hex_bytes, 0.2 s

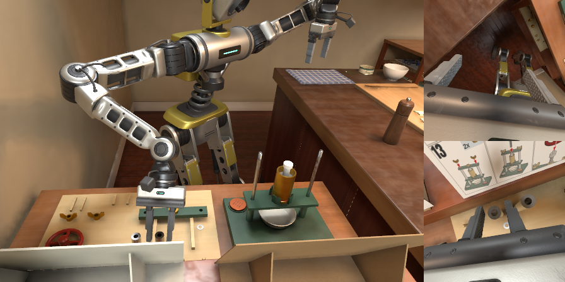R -97 568 459, -2 82 -57, -100 0 3, 37. L 406 292 1079, 0 100 0, -69 0 -72, 110. Base. Camera 703, 3 54 84, 100 -5 0

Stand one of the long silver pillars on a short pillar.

7847FF8B9800800800AA8800800800800800800000800800800
